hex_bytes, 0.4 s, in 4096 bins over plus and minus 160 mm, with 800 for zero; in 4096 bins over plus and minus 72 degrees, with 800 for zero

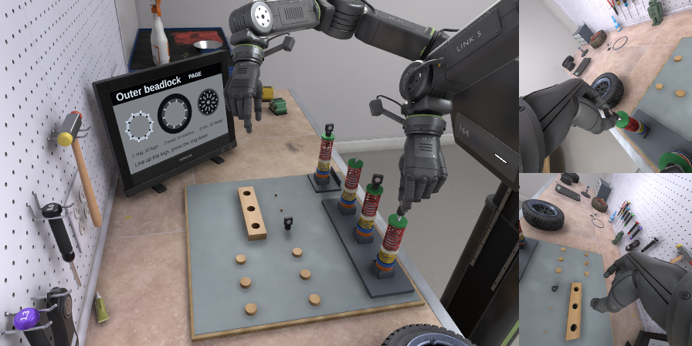R -2 349 692, 17 98 -6, -32 0 -95, 28, tips 13 11 104, 13 68 105, 5 36 62, -8 34 55, -18 33 50. L 260 398 503, 0 100 -2, 16 2 99, 7, tips 13 -26 104, 13 -53 105, 6 -37 53, -9 -36 47, -18 -35 43. Base. Camera 601, 2 57 82, 100 -3 0

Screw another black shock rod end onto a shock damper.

800800800800800800A60800800800800800800800800800800800800800800800804800867800800800FFF800800800800800800800800800800800800800800800800800800
